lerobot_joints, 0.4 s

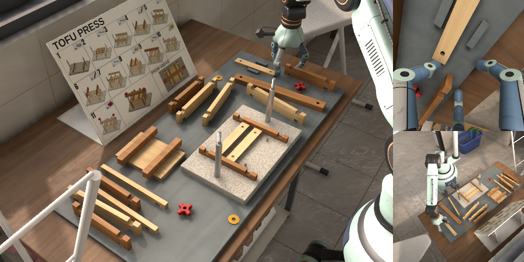R joints 39 40 76 8 55 44, 443 -379 29, 0 0 -100, 4 -100 1, 72, tips 0 -44 147, 38 22 147, -38 22 147. Torso joints 181. Base. Camera -28 767 848, 43 -60 -68, -81 -59 1
{"j1.pos": 39.3, "j2.pos": 40.1, "j3.pos": 76.1, "j4.pos": 8.2, "j5.pos": 55.3, "j6.pos": 44.2, "grip.pos": 50, "thumb_x.pos": 0.0, "thumb_y.pos": -43.7, "thumb_z.pos": 146.7, "index_x.pos": 37.7, "index_y.pos": 21.9, "index_z.pos": 146.9, "middle_x.pos": -38.1, "middle_y.pos": 22.2, "middle_z.pos": 146.7, "t1.pos": 181.1, "forward.pos": 0.0, "left.pos": 0.0, "turn_left.pos": 0.0}

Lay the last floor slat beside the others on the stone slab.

{"j1.pos": 36.8, "j2.pos": 44.8, "j3.pos": 66.1, "j4.pos": 7.3, "j5.pos": 60.2, "j6.pos": 47.7, "grip.pos": 50, "thumb_x.pos": 0.0, "thumb_y.pos": -43.8, "thumb_z.pos": 146.7, "index_x.pos": 37.0, "index_y.pos": 21.6, "index_z.pos": 146.9, "middle_x.pos": -37.3, "middle_y.pos": 21.8, "middle_z.pos": 146.6, "t1.pos": 181.1, "forward.pos": -0.1, "left.pos": 0.0, "turn_left.pos": 0.0}
